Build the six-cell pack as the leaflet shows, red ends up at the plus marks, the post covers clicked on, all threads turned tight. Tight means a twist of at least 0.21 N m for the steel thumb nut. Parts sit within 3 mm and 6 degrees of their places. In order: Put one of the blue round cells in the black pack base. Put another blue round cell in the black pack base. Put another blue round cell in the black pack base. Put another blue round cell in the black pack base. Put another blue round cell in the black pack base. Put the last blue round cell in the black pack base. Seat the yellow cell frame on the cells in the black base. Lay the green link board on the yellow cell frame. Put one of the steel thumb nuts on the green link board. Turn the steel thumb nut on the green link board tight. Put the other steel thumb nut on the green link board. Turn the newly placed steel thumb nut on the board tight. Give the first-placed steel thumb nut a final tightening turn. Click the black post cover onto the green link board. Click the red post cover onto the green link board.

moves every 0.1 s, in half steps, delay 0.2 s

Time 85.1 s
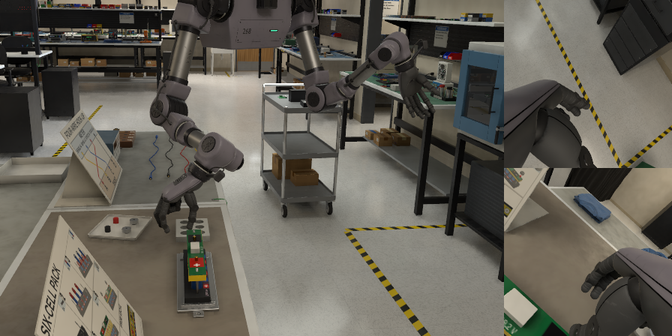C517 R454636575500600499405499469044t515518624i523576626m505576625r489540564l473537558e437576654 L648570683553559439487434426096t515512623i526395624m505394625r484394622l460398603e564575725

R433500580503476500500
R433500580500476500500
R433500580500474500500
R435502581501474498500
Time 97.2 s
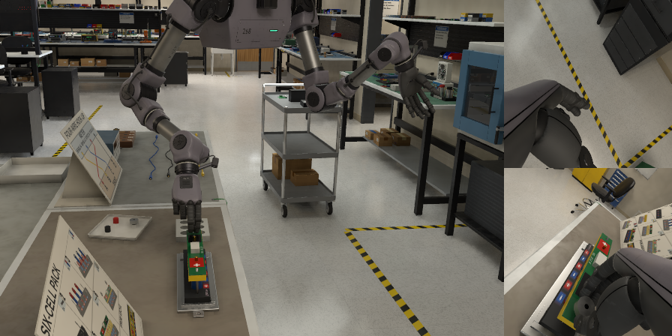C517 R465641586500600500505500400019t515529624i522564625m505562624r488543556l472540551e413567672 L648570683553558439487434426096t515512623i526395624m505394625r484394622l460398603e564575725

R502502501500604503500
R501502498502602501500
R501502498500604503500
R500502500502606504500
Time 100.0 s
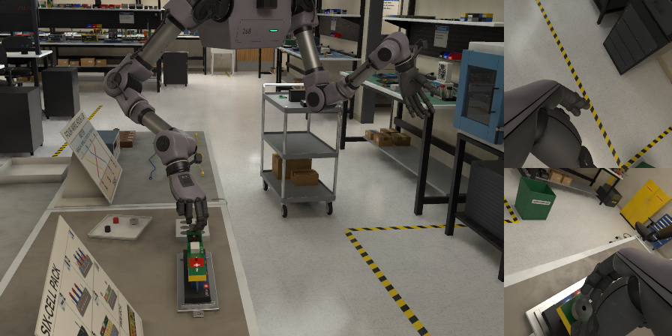C517 R465639587499600500565501424036t515521625i523572625m505572625r489540566l473537559e403559664 L648570683553559439487434426096t515512623i526395624m505394625r484394622l460398603e564575725

R500498497503422500500
R500498497503420500500
R498498499503412500500
R501496498504406498500
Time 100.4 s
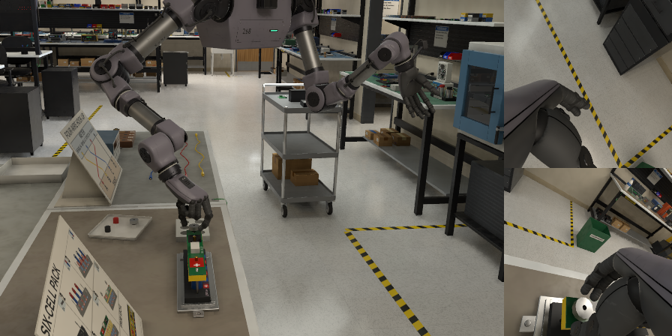C517 R464639587499600499596501474036t515521625i523572625m505572625r489540566l473537559e398549647 L648570683553559439487434426096t515512623i526395624m505394625r484394622l460398603e564575725

R501496498504396498500
R503498500503390500500
R500500500503388500500
R500502500503384502500
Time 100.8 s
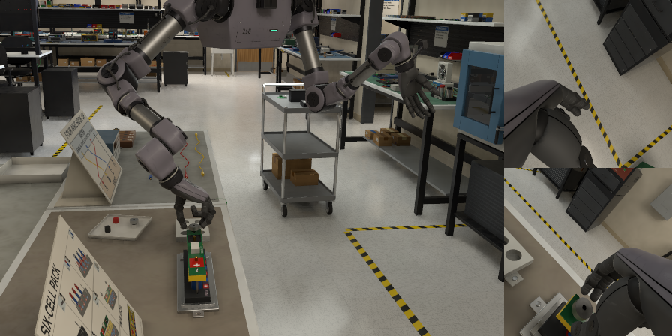C517 R464639586500600498589501545036t515521625i523572625m505572625r489540566l473537559e406551635 L648570683553559439487434426096t515512623i526395624m505394625r484394622l460398603e564575725

R501504498502386504500
R503506500502394504500
R502502501503434502500
R502500501502476504500
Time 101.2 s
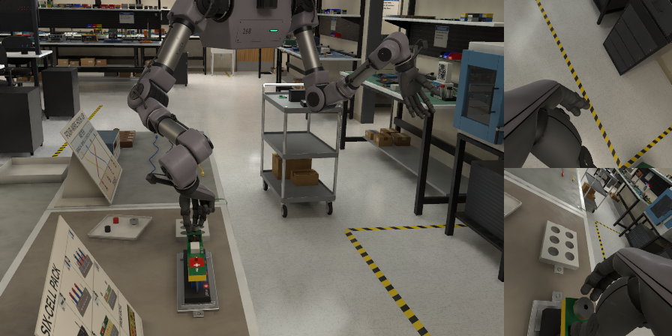C517 R464640586502600498526501597036t515521625i523572625m505572625r489540566l473537559e428564631 L648570683553559439487434426096t515512623i526395624m505394625r484394622l460398603e564575725

R497498500502496504500
hold
R500500500
Rt500503499i500499500m500499500
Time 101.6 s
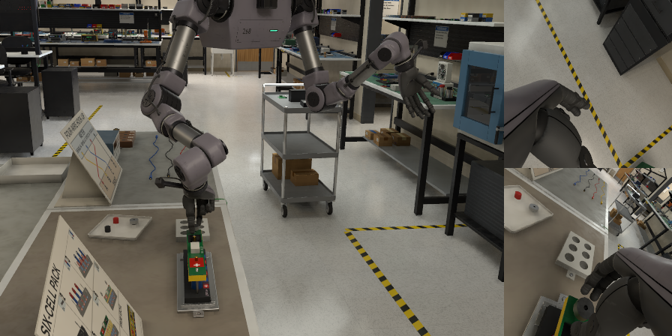C517 R465640586501600500506500600036t515521625i523572625m505572625r489540566l473537559e437568631 L648570683553559439487434426096t515512623i526395624m505394625r484394622l460398603e564575725

R500500500500502500500t500507499i500495500m500495500
R500500500500506500500t500510500i499492500m500492500
R500500500499508502500t500509500i499490500m500490500
R500500500499508502500t501501500i500499500m500499500
R499500502500518500500t501506498i500499499m500500499r500500498l500500498
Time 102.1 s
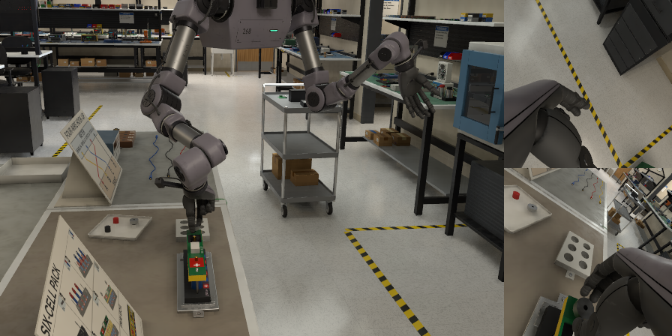C517 R465640586500600500508500600026t514527624i522568625m505568625r489540566l473537559e437568631 L648570683553559439487434426096t515512623i526395624m505394625r484394622l460398603e564575725

R500500500501532498500t502513496i500496498m500498498r500500497
R499502502500564500500t502515495i500494498m500495497l500500497
R499502502500596500500t503516496i499492498m500493498r500500497
R498500503501610498500r500500497l500500498
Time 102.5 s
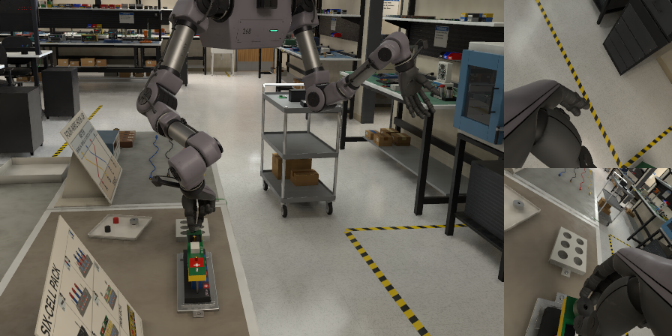C517 R465640586500600500522500598021t514529624i522565625m505565624r489540564l473537558e434566630 L648570683553559439487434426096t515512623i526395624m505394625r484394622l460398603e564575725

R498500503500612497500l500500498
R499500504498612499500i499491498r500500497l500500498
R500500503498610499500l500500498
R500502503500602497500
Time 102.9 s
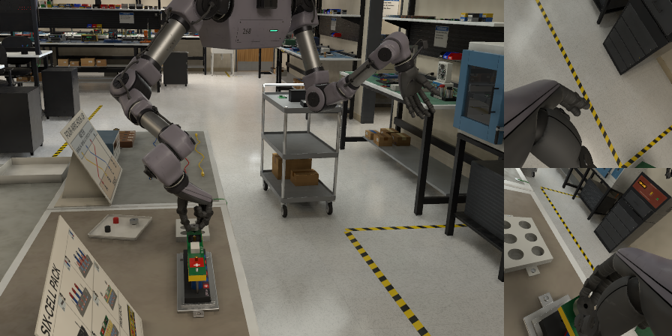C517 R464641586499600500584501554019t514530624i522565625m505564624r489540561l473537555e413556634 L648570682553559439487434426096t515512623i526395624m505394625r484394622l460398603e564575725

R500502503500590497500r500501498l500501498
R500502503498584499500
R500502503498582499500
R502502501498580499500r500501499l500501499
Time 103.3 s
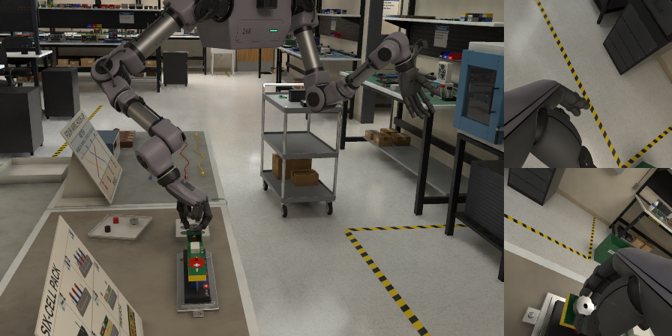C517 R464641586499600501598501482019t514530624i522565625m505564624r488541558l473538553e400549643 L648570683553559439487434426096t515512623i526395624m505394625r484394622l460398603e564575725

R502502501498582499500
R502502501497586500500
R502502501497590500500r500501499l500501499
R503502500499600502500
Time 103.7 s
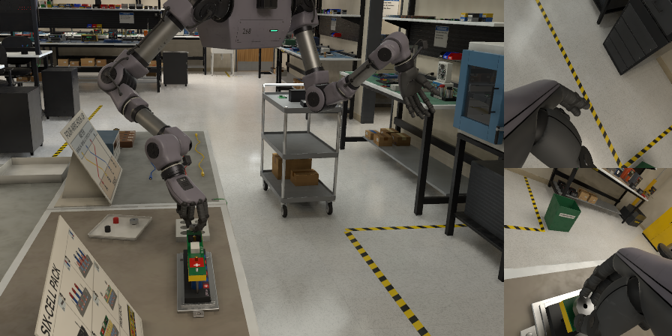C517 R465640587500600501570501429019t514530624i522565625m505563624r488542557l473539552e401556659 L648570683553559439487434426096t515512623i526395624m505394625r484394622l460398603e564575725

R503502500499608502500
R503502500498614503500
R501502498498614503500
R502502497499614502500
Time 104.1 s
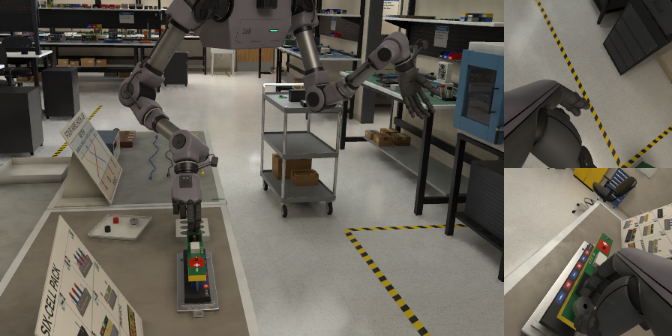C517 R465640587501600501505501400019t514530624i522565625m505563624r488543556l472540551e415568672 L648570683553559439487434426096t515512623i526395624m505394625r484394622l460398603e564575725

R501502498499616502500
R501500498500614503500
R500500497502614501500
R500502497502614501500
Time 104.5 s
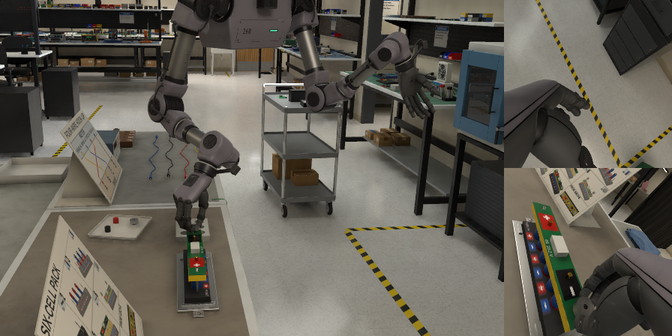C517 R465641586501600500428501430019t514529624i522564625m505563624r488543556l472540551e437578671 L648570683553559439487434426096t515512623i526395624m505394625r484394622l460398603e564575725

R500500497502606504500
R500500497502566504500
R498500499502524501500
hold
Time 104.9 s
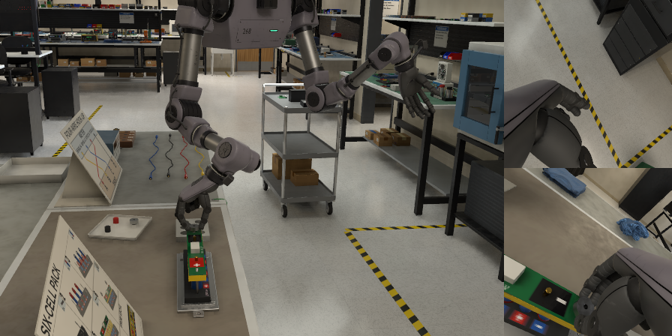C517 R465641586501600499400501506019t514529624i522564625m505563624r488543556l472540551e451580656 L648570683553558439487434426096t515512623i526395624m505394625r484394622l460398603e564575725

hold
R498500499502498501500t503512497i500494499m500497499
R500500497502494501500t501504499i500498500m500499500
R500498500500486500500t500499500i500501500m500501500
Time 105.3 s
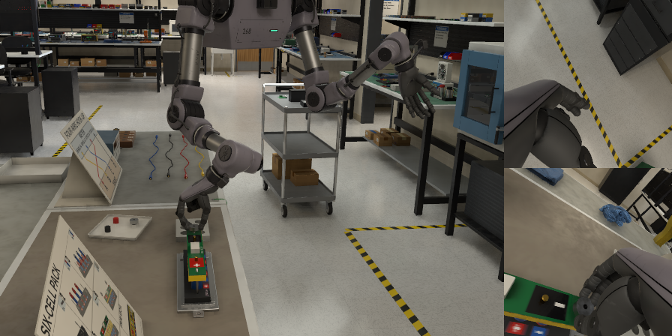C517 R465641586500600500401500516019t514529624i522564625m505563624r488543556l472540551e452579653 L648570683553559439487434426096t515512623i526395624m505394625r484394622l460398603e564575725

R500494500498472499500
R500494500500438500500t500499500m500501500
R500494500500404500500i500501500m500501500
R500496500498390499500t500497500i500503500m500503500
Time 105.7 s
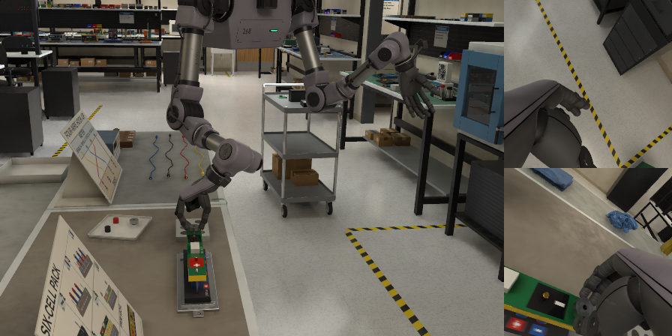C517 R465640586500600500400500504023t514528625i522566626m505564625r488543556l472540551e451580655 L648570683553559439487434426096t515512623i526395624m505394625r484394622l460398603e564575725

R500498500498390499500t500493500i501506500m500507500r500499503l500499502
R499500502498388499500t500493500m500506500r500499505l501498505
R499500502498386499500t501496500r500499505l501498507
R499500502498386499500r500499505l500499505
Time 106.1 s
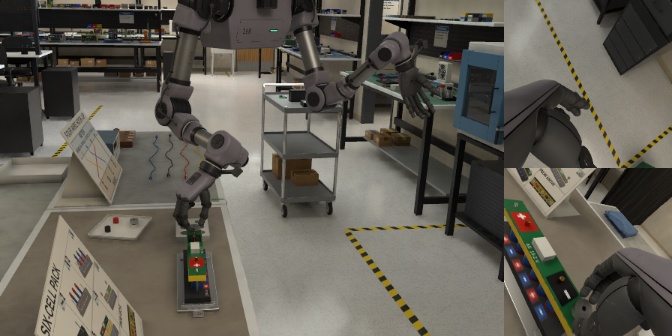C517 R465639586500600501425501434029t514525625i522569625m505568625r488543556l472540551e438579670 L648570683553559439487434426096t515512623i526395624m505394625r484394622l460398603e564575725

R500500500500386497500t501501500r500499505l500500504
R500498500500388497500r500499504
R499498502501388496500
R499498502501398496500
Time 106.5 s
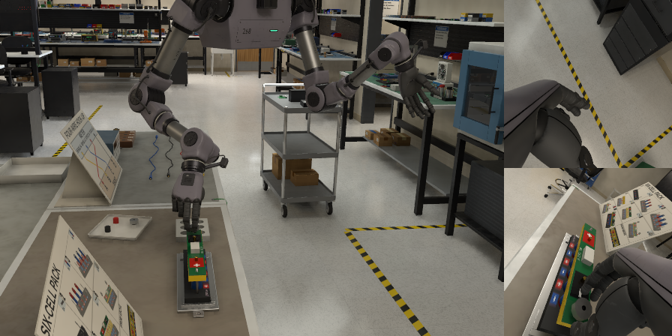C517 R465639586498600501501501400037t515521624i523572625m505572625r489541563l473538558e416569673 L648570683553559439487434426096t515512623i526395624m505394625r484394622l460398603e564575725

R498498499500410497500
R498498499501416498500r500500501
R498498499501418498500
R500498497503422500500
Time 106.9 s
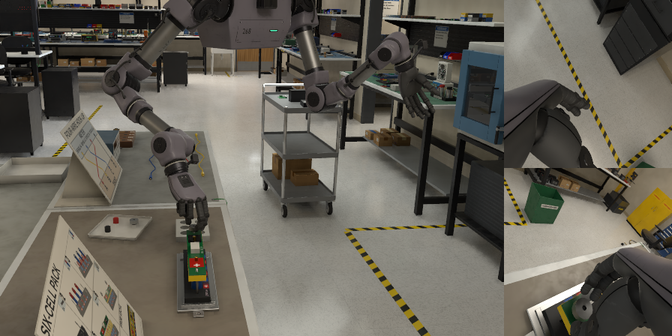C517 R465639587499600499570500428036t515521624i523572625m505572625r489540565l473538559e401557661 L648570683553559439487434426096t515512623i526395624m505394625r484394622l460398603e564575725

R501498498503420500500
R501496498504412498500
R501496498504404498500
R503496500504396498500
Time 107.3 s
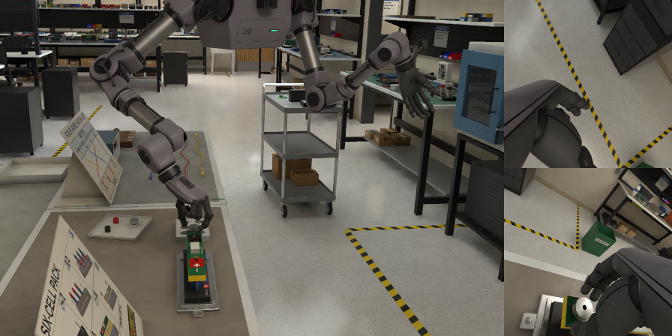C517 R464640586499600499598501480036t515521624i523572625m505572625r489540566l473538559e399548644 L648570683553559439487434426096t515512623i526395624m505394625r484394622l460398603e564575725

R502498501503392500500
R501500498503388500500
R501502498502388501500
R503504500503386502500
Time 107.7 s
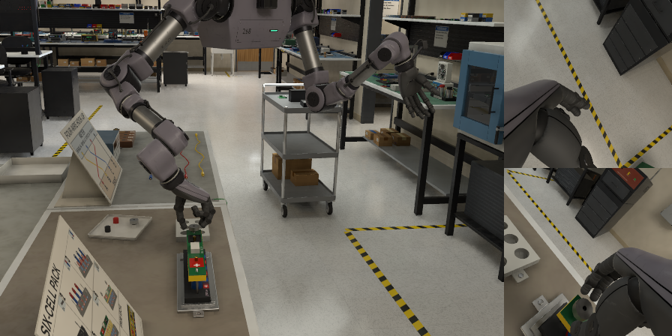C517 R464639586500600498584501554036t515521624i523572625m505572625r489540566l473538559e411555634 L648570683553559439487434426096t515512623i526395624m505394625r484394622l460398603e564575725

R503506500502394504500
R504502501502432504500
R502500501502476504500
hold
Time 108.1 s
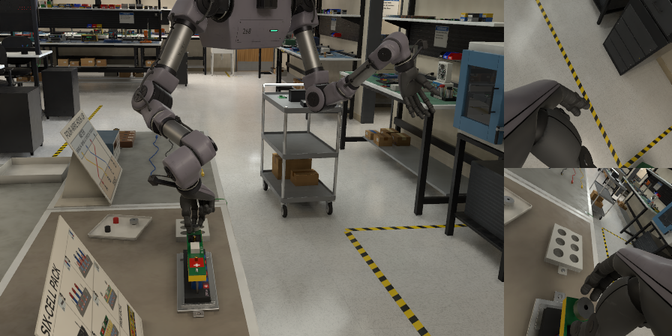C517 R464641586501600499517501598036t515521624i523572625m505572625r489540566l473538559e434566631 L648570683553558439487434426096t515512623i526395624m505394625r484394622l460398603e564575725

hold
R500500500500504500500t500502500i500498500m500499501
R500500500500506500500t500506500i499494500m500496501
R500500500500506500500t500509500i499491500m500492500
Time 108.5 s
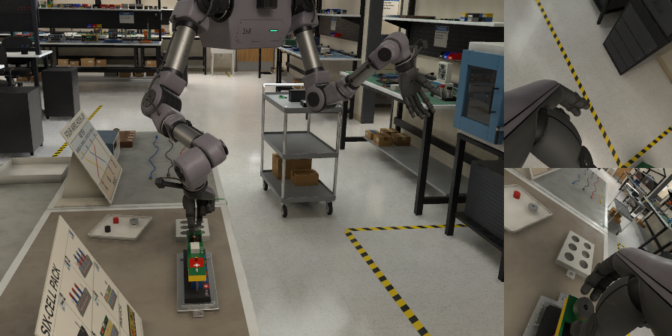C517 R465641586500600500507500600036t515521624i523572625m505572625r489540566l473538559e438568631 L648570683553559439487434426096t515512623i526395624m505394625r484394622l460398603e564575725

R500500500500508500500i499494500m500494500
R499500502500518500500i499494500m500494500
R499500502500532500500t500501500i500498500m500498500
R499500502500564500500t501507498i500495499m500497499r500500499
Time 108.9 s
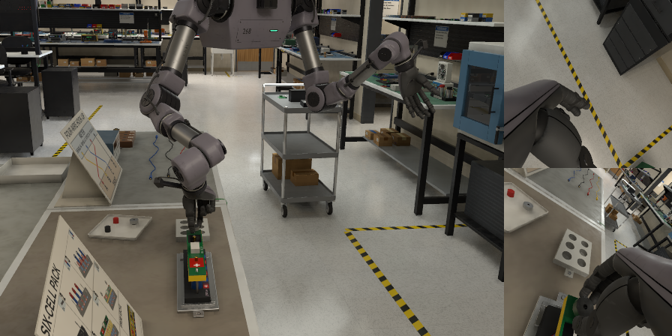C517 R465641586500600500512500599023t515528625i522566626m505565625r489540566l473538559e436567631 L648570683553559439487434426096t515512623i526395624m505394625r484394622l460398603e564575725

R499500502500596500500t502515495i499493497m500495497r500500497l500500497
R497500500501610498500t503519494i499491497m500494497
R499500502501612498500m500494497r500500497
R500500503500614497500t504518495i499490497m500493497r500500497l500500498
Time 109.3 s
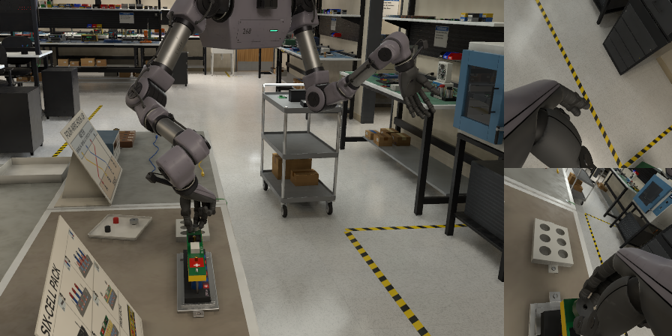C517 R465641586499600499555501583021t514528624i522564626m505563625r489540565l473538559e424562631 L648570683553559439487434426096t515512623i526395624m505394625r484394622l460398603e564575725

R500500503498612499500l500500498
R500500503498598499500r500500497l500500498
R500500503500590497500
R500500503500584497500i499489497r500501497l500501498
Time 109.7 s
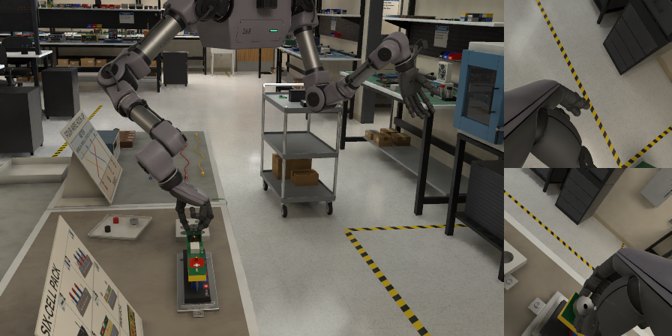C517 R464641586498600500599502515019t514529624i522564626m505563625r489540561l473538555e404551638 L648570683553559439487434426096t515512623i526395624m505394625r484394622l460398603e564575725

R502500504498582499500
R503500502497582500500
R503500502497582500500t504517495m500493498r500501498l500501498
R503500502497586500500
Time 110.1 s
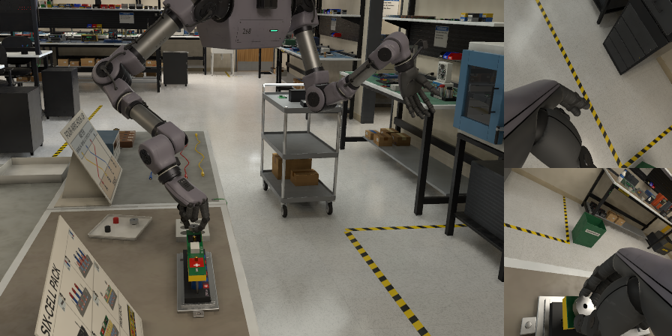C517 R464641586499600501588501453019t514530624i522565626m505563625r488541558l473539553e399552651 L648570683553559439487434426096t515512623i526395624m505394625r484394622l460398603e564575725

R503500502497592500500
R504500501497600500500
R503502500497610500500
R504500498497612500500
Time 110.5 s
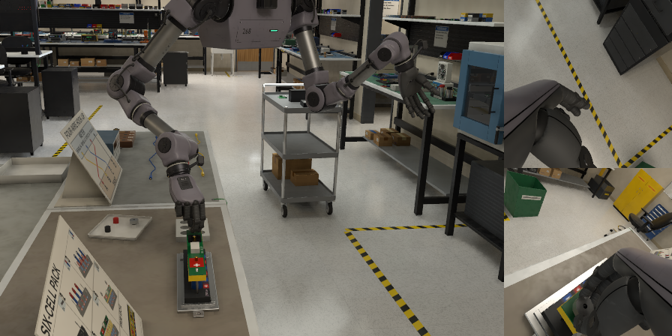C517 R465641586500600501543501410019t515530624i522565626m505563625r488542556l472540551e407562667 L648570683553558439487434426096t515512623i526395624m505394625r484394622l460398603e564575725

R504500498499614502500
R504500498499614502500
R502500497500612503500
R502500497500612503500
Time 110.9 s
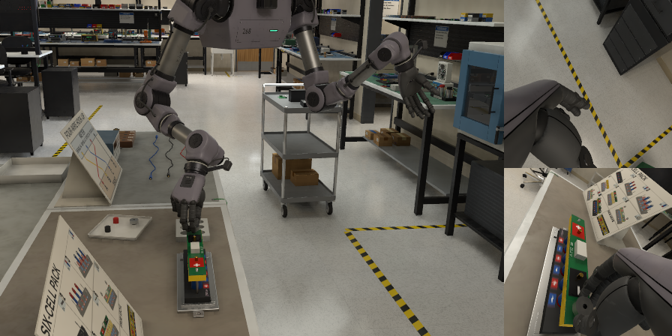C517 R465641587501600501462501408019t515529624i522564626m505562625r488542556l472540551e426574674 L648570683553559439487434426096t515512623i526395624m505394625r484394622l460398603e564575725

R502500497500612503500
R501500496500614503500
R501498496500606503500
R501498496500564503500
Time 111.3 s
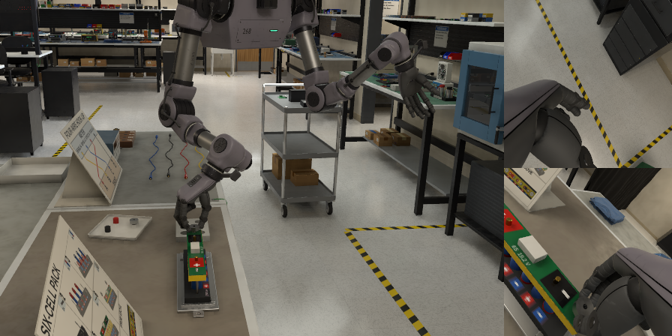C517 R465641586501600500406501466019t515529624i522564626m505562625r488542556l472540551e445580664 L648570683553559439487434426096t515512623i526395624m505394625r484394622l460398603e564575725

R500498497502524501500
hold
R500498497502500501500
hold
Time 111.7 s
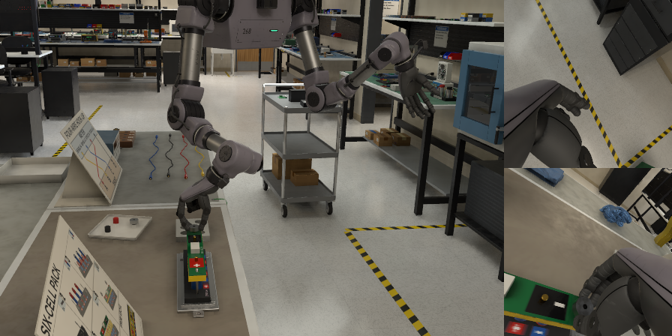C517 R465641586500600499401500516019t515529624i522564626m505562625r488542556l472540551e452579653 L648570683553559439487434426096t515512623i526395624m505394625r484394622l460398603e564575725

hold
R500500497500498500500t502514496i499492497m500496498r500501500
R500498497500494500500t501505499i500497499m500499499r500501500
R500496497500486500500t500499500i500501500m500501500r500499500
